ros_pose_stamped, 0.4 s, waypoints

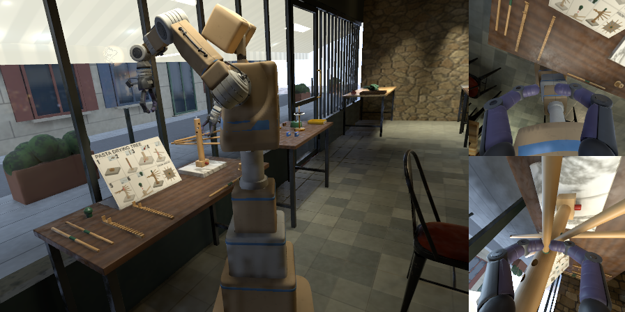R 370 -568 225, 52 16 -84, -73 60 -34, 6, tips 0 -12 130, 0 10 130. L 405 48 458, 0 0 -100, 0 -100 0, 22, tips 0 20 130, 0 -19 130. Base. Camera -133 1147 582, 17 -94 -28, -98 -16 -8
right_pose: {position: {x: 0.3700, y: -0.5677, z: 0.2249}, orientation: {x: -0.446, y: 0.848, z: -0.054, w: 0.281}}
right_gripper: {position: 0.0061}
right_thumb: {thumb_x: 0.0000, thumb_y: -0.0124, thumb_z: 0.1297}
right_index: {index_x: 0.0000, index_y: 0.0103, index_z: 0.1304}
left_pose: {position: {x: 0.4053, y: 0.0483, z: 0.4585}, orientation: {x: -1.000, y: 0.000, z: 0.001, w: 0.001}}
left_gripper: {position: 0.0218}
left_thumb: {thumb_x: 0.0000, thumb_y: 0.0196, thumb_z: 0.1300}
left_index: {index_x: 0.0000, index_y: -0.0188, index_z: 0.1303}
base: {forward: 0.0000, left: 0.0000, turn_left: 0.000}

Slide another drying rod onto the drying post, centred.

right_pose: {position: {x: 0.3700, y: -0.5678, z: 0.2250}, orientation: {x: -0.446, y: 0.848, z: -0.054, w: 0.282}}
right_gripper: {position: 0.0079}
right_thumb: {thumb_x: 0.0000, thumb_y: -0.0145, thumb_z: 0.1297}
right_index: {index_x: 0.0000, index_y: 0.0123, index_z: 0.1304}
left_pose: {position: {x: 0.4054, y: 0.0485, z: 0.4584}, orientation: {x: -1.000, y: 0.000, z: 0.000, w: 0.002}}
left_gripper: {position: 0.0220}
left_thumb: {thumb_x: 0.0000, thumb_y: 0.0197, thumb_z: 0.1295}
left_index: {index_x: 0.0000, index_y: -0.0192, index_z: 0.1303}
base: {forward: 0.0002, left: 0.0002, turn_left: 0.000}
